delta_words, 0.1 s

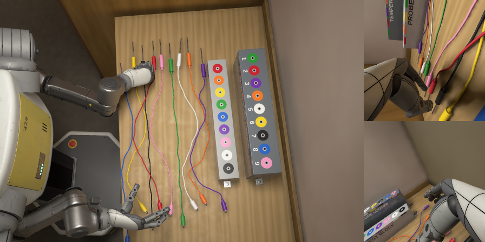R -104 1247 59, 56 50 66, 76 0 -65, 104, tips 9 -10 133, 25 112 135, 7 113 135, -11 113 131. L -158 1407 563, -6 69 72, -100 0 -8, 12, tips 15 -30 134, 17 -69 135, 7 -47 80, -11 -43 71. Base. Camera 1460, -1 97 24, 100 1 0

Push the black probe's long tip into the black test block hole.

R right 0 tipaway 0i500500500m500500500r500500500 L down 20 close 1t500500500i499498501m500500499r500500499 B500500500
